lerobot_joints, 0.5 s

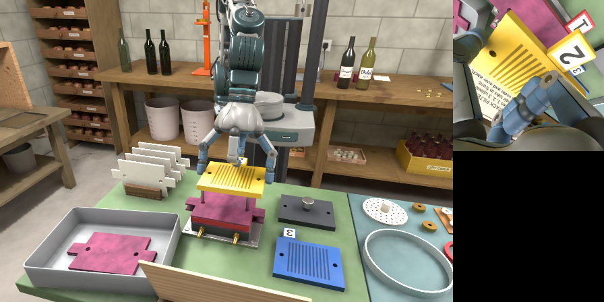R joints 47 -66 10 111 9 39 -76, 591 -19 165, 34 0 -94, 2 100 0, 137, tips 0 -79 159, -23 0 97, 0 77 157, 14 0 130. Torso joints 546. Base. Camera 1117 77 510, -86 -19 -48, -22 98 1
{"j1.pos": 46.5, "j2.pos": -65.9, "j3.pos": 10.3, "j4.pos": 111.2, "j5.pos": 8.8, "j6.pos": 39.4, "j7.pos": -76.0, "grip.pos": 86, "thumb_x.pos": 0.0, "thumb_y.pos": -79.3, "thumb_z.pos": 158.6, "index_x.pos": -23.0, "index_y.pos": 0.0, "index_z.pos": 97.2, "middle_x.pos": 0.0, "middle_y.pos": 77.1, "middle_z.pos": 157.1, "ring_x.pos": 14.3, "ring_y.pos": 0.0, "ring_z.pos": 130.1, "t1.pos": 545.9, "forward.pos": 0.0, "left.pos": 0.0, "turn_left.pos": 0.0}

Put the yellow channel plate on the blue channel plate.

{"j1.pos": 33.2, "j2.pos": -65.3, "j3.pos": 21.5, "j4.pos": 95.6, "j5.pos": 15.3, "j6.pos": 45.1, "j7.pos": -69.1, "grip.pos": 76, "thumb_x.pos": 0.0, "thumb_y.pos": -70.7, "thumb_z.pos": 159.5, "index_x.pos": -23.7, "index_y.pos": 0.0, "index_z.pos": 98.4, "middle_x.pos": 0.0, "middle_y.pos": 61.6, "middle_z.pos": 158.6, "ring_x.pos": 16.7, "ring_y.pos": 0.0, "ring_z.pos": 127.7, "t1.pos": 545.3, "forward.pos": 0.0, "left.pos": 0.0, "turn_left.pos": 0.0}
